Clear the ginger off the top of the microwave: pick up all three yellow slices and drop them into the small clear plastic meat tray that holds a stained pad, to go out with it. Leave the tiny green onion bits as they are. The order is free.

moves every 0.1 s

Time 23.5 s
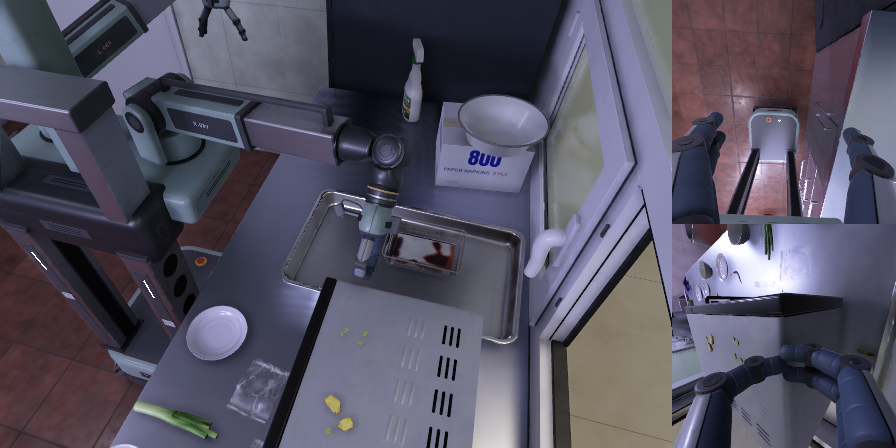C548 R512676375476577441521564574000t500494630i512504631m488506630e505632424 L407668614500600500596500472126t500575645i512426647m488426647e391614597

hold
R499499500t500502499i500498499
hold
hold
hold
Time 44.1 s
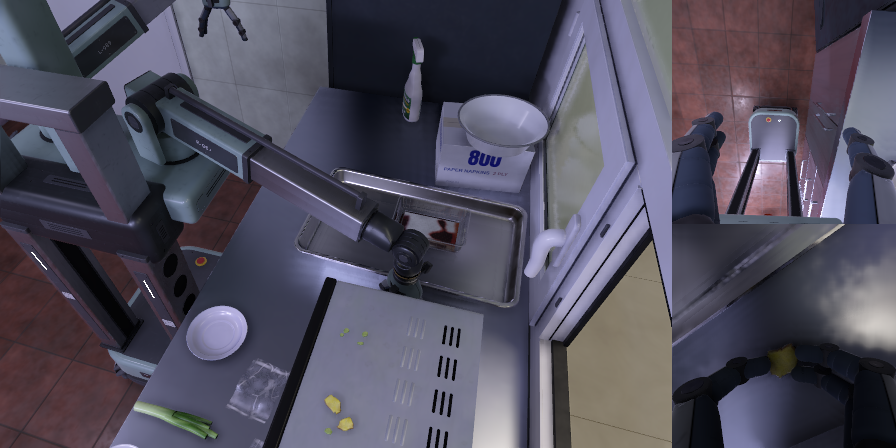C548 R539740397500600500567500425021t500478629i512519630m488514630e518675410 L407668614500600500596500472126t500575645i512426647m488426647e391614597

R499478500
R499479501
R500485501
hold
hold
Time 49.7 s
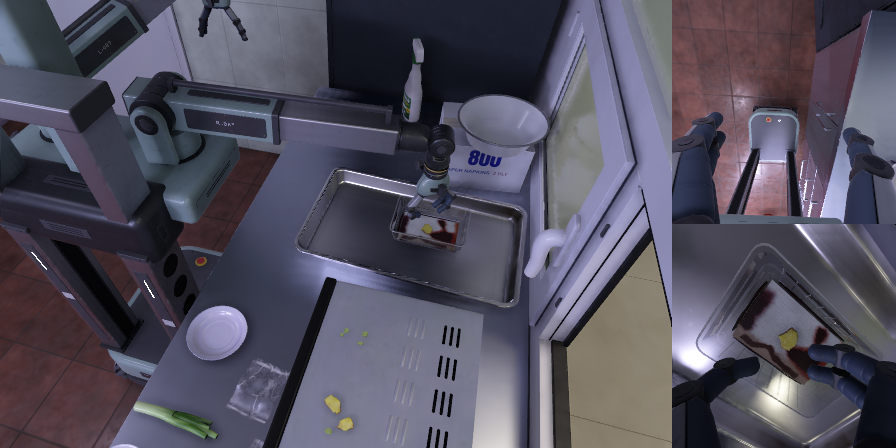C548 R562722462500600500590500544046t500468629i512531630m488531630e537659466 L407668614500600500596500472126t500575645i512426647m488426647e391614597

R491464512500483500500
R490467514500483500500
R490473515500485500500
R491479514500488500500
R493486511500492500500
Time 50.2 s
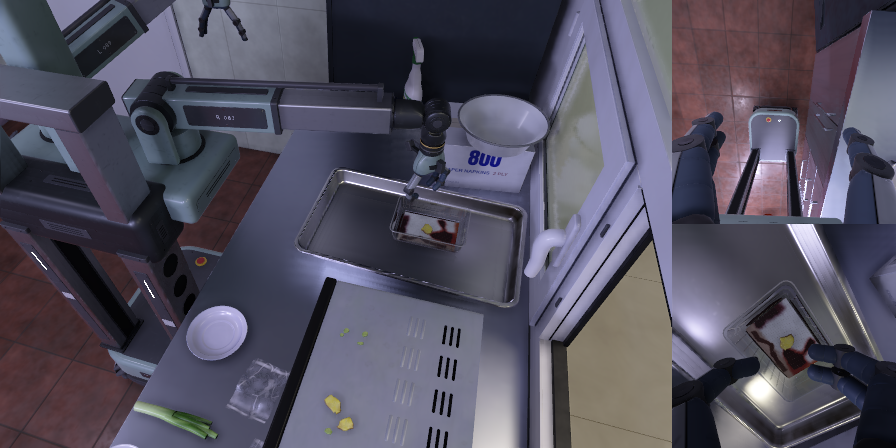C548 R558709468500600500577500564046t500468629i512531630m488531630e533648471 L407668614500600500596500472126t500575645i512426647m488426647e391614597

R495492506
hold
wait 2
Ri500500501
Rt500496506i500505506m500505506
Rt500483515i500518514m500519514
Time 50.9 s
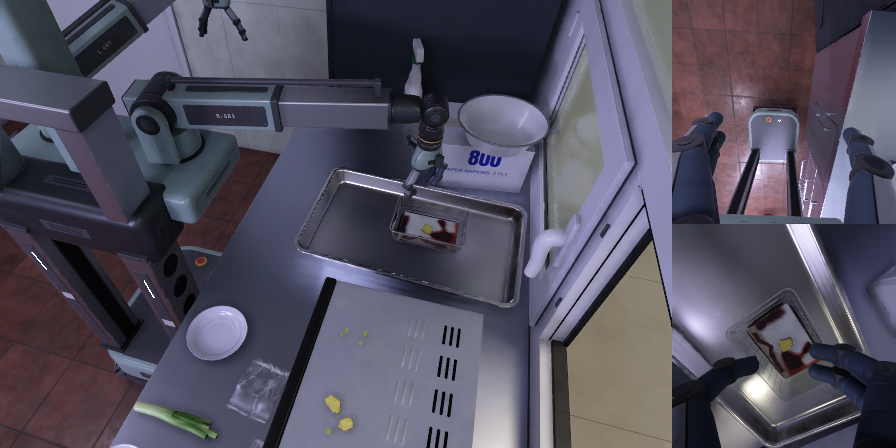C548 R557707469500600500575500567052t500465633i512535634m488534634e532647472 L407668614500600500596500472126t500575645i512426647m488426647e391614597

Rt500468516i500533515m500533516
Rt500468510i500535509m500535509
Rt500478503
Rt500487499i500511500m500511500
Ri500503500m500503500
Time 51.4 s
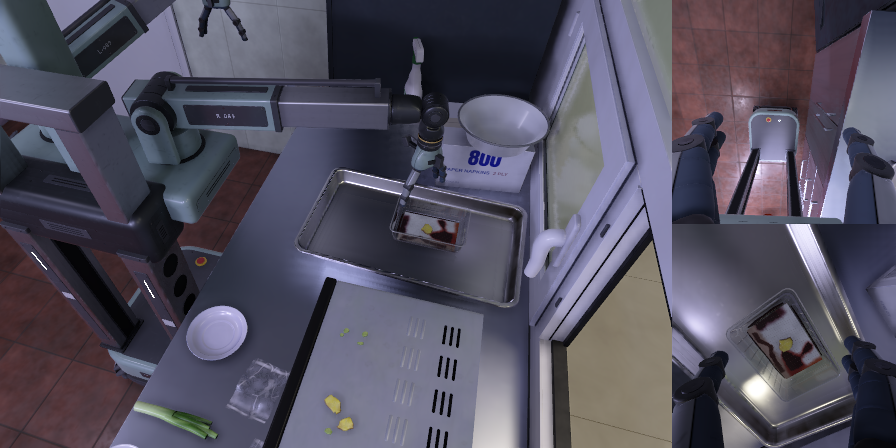C548 R557707469500600500575500567126t500427646i512574647m488574647e532647472 L407668614500600500596500472126t500575645i512426647m488426647e391614597

hold
R499498502t500504500i500494500m500494500
R494493507500499500500t500512500i500488500m500488500
R489487513501496500500i500489500
R485482519503492499500t500509499i500490499m500490499
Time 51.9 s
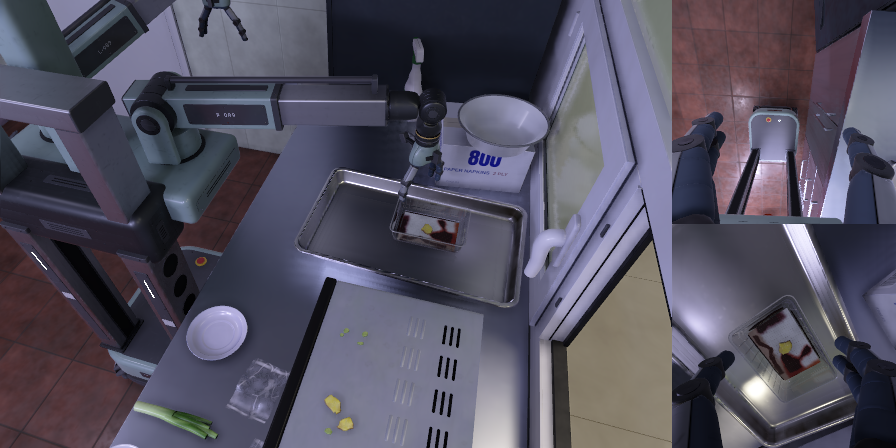C548 R555705472500600501573500569109t500436646i512562647m488562647e530645473 L407668614500600500596500472126t500575645i512426647m488426647e391614597

R485480524506488498500t500507499i500490499m500490499
R486480526508484497500t500506500i500496500m500496500
R488481527509481497500t500506500i500496500m500496500
R490483528509479496500t500501501i500494501m500494501
R491484529508479495500t500499500i500497500m500497500
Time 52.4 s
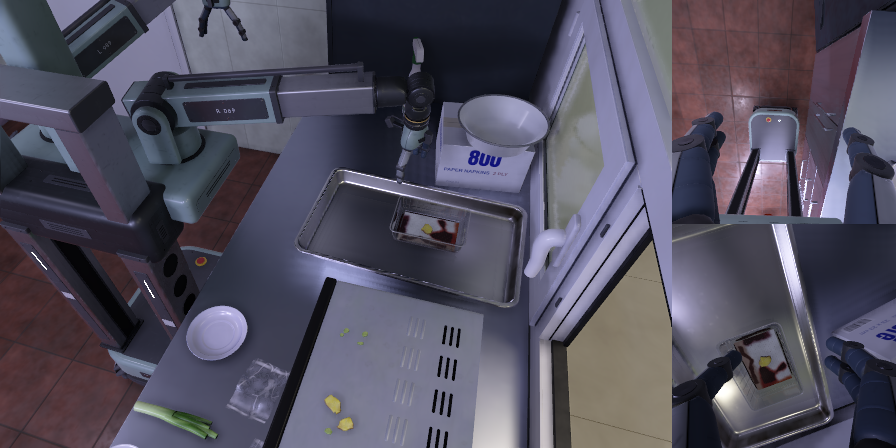C548 R549697484503599513552487585092t500443646i512553647m488553647e523639477 L407668614500600500596500472126t500575645i512426647m488426647e391614597

R492485530508480494500t500502500
R494485531509480494500t500509500i500494500m500494500
R495486531509480494500t500503500i500501500m500501500
R496487531509480493500
R497488531508480492500
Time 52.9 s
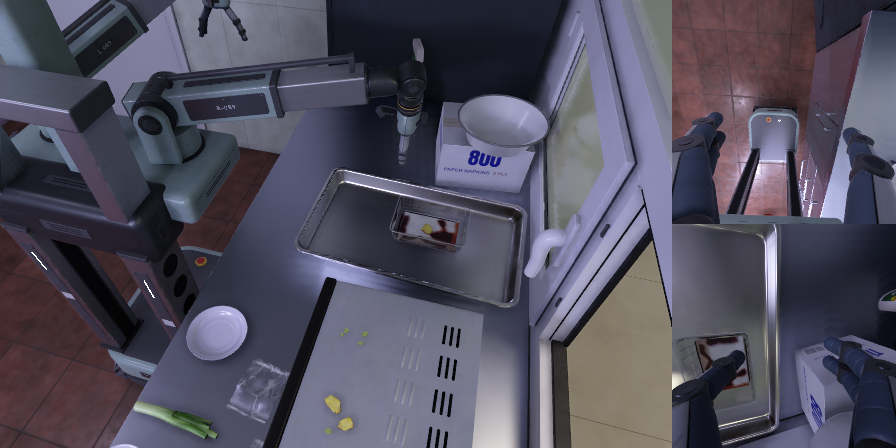C548 R547691497506596527522472594088t500447646i512552647m488552647e519636482 L407668614500600500596500472126t500575645i512426647m488426647e391614597

R498489532508480491500
R498489532508480491500
R498489532508481491500
R499490532508481490500
R500490533508481489500
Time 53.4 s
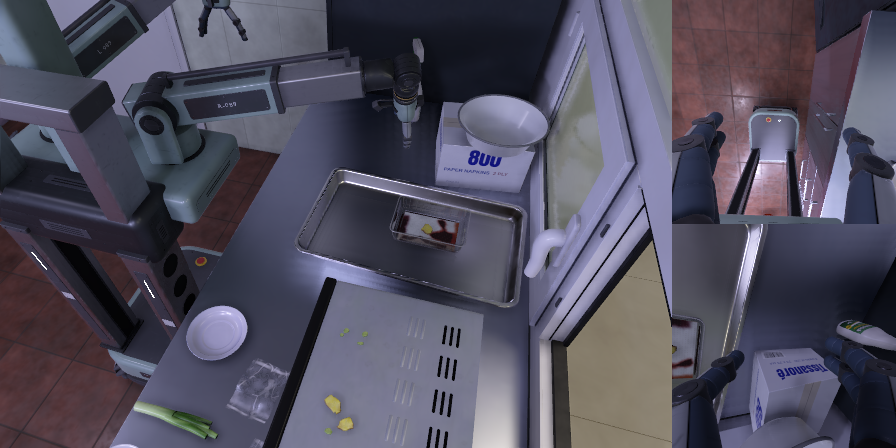C548 R547687512510591541489460591089t500447646i512553647m488553647e516635487 L407668614500600500596500472126t500575645i512426647m488426647e391614597

R501491533507481489500
R502491533507482489500
R502492532507482488500
R502492533507482487500
R503493533507483486500
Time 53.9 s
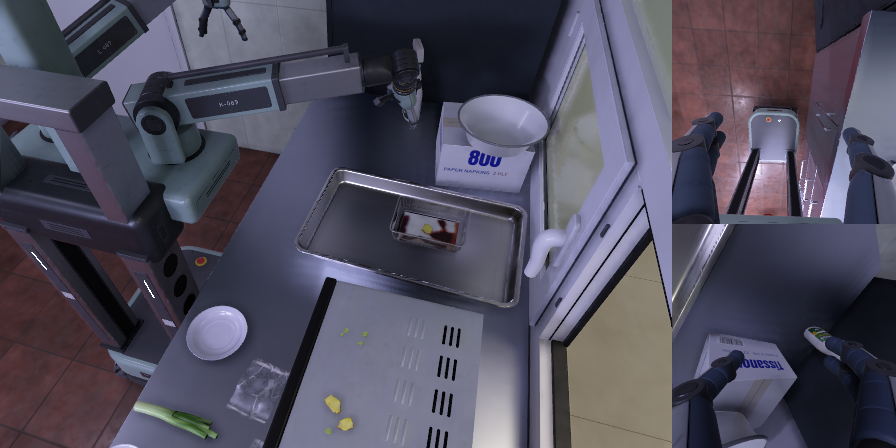C548 R548684525512585552459456580089t500447646i512553647m488553647e516635492 L407668614500600500596500472126t500575645i512426647m488426647e391614597

R504493533507483486500
R504494532507483486500
R504494532507484485500
R505494532507485485500
R505494533507485484500
